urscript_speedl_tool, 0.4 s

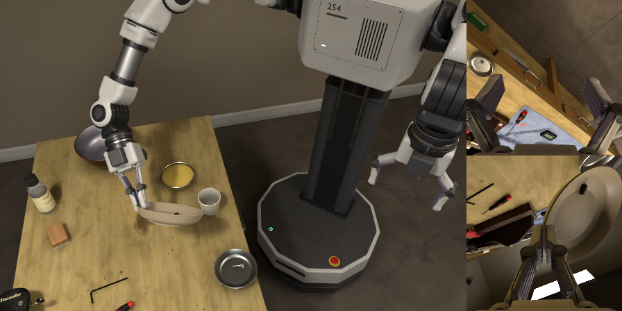R -212 698 515, 35 56 -75, 92 -34 17, 2. L 293 533 414, 0 100 0, 85 0 -53, 96. Camera 850, -1 73 69, 100 1 0

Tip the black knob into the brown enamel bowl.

speedl(in_tool([0.062, -0.131, -0.201, 0.09, -0.01, 0.05]), a=5) # right
rq_move(255) # right
speedl(in_tool([0.000, -0.002, 0.000, 0.00, 0.00, 0.00]), a=5) # left
rq_move(0) # left
